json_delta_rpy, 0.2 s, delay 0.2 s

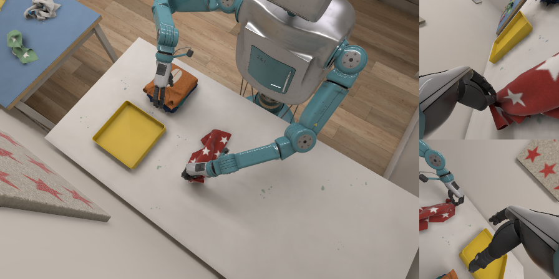R 478 -267 250, 20 6 -98, 93 31 21, 96, tips 15 -12 123, 21 104 125, 4 107 125. L 655 -21 58, 32 -11 -94, -50 82 -27, 0, tips 16 -43 122, 21 -56 125, 5 -54 123. Base. Camera 777 235 1196, -25 -24 -94, -61 79 -5

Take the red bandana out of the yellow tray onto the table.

{"left": {"position": {"x": 4.9, "y": 1.1, "z": -4.9}, "rotation": {"roll": 0.2, "pitch": -0.1, "yaw": 0.6}}}
